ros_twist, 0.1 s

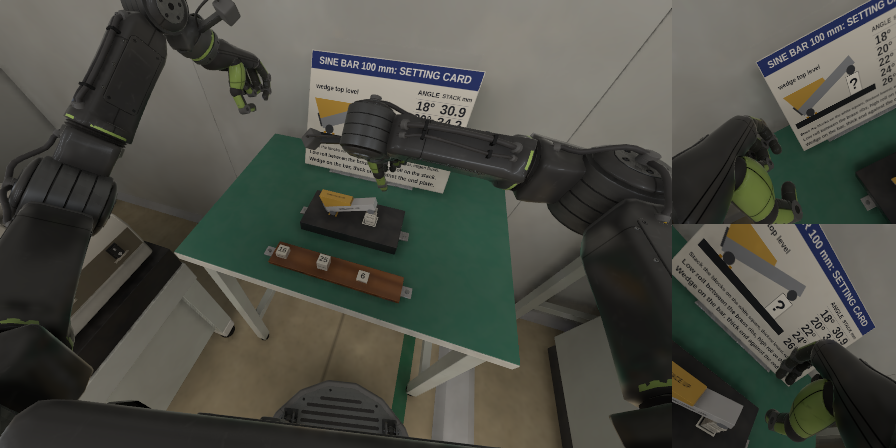R 544 -59 954, 8 -25 -97, 97 -19 13, 39, tips 15 20 124, 24 74 126, 6 74 125, -10 40 65, -22 39 59. L 631 219 1047, -7 -24 -97, -97 24 1, 22, tips 16 -21 107, 17 -73 107, 6 -43 74, -10 -40 66, -22 -39 60. Base. Camera 100 8 1331, 62 6 -78, 9 -100 0

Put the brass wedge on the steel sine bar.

right_twist: {linear: {x: 0.002, y: -0.195, z: 0.038}, angular: {x: 0.00, y: 0.00, z: 0.00}}
right_gripper: {position: 0.039}
right_thumb: {thumb_x: 0.000, thumb_y: 0.000, thumb_z: 0.000}
right_index: {index_x: 0.000, index_y: 0.000, index_z: 0.000}
right_middle: {middle_x: 0.000, middle_y: 0.000, middle_z: 0.000}
right_ring: {ring_x: 0.000, ring_y: 0.000, ring_z: 0.000}
right_little: {little_x: 0.000, little_y: 0.000, little_z: 0.000}
left_twist: {linear: {x: 0.000, y: 0.000, z: 0.000}, angular: {x: 0.00, y: 0.00, z: 0.00}}
left_gripper: {position: 0.022}
left_thumb: {thumb_x: 0.000, thumb_y: 0.000, thumb_z: 0.000}
left_index: {index_x: 0.000, index_y: 0.000, index_z: 0.000}
left_middle: {middle_x: 0.000, middle_y: 0.000, middle_z: 0.000}
left_ring: {ring_x: 0.000, ring_y: 0.000, ring_z: 0.000}
left_little: {little_x: 0.000, little_y: 0.000, little_z: 0.000}
cmd_vel: {linear: {x: 0.000, y: 0.000}, angular: {z: 0.00}}
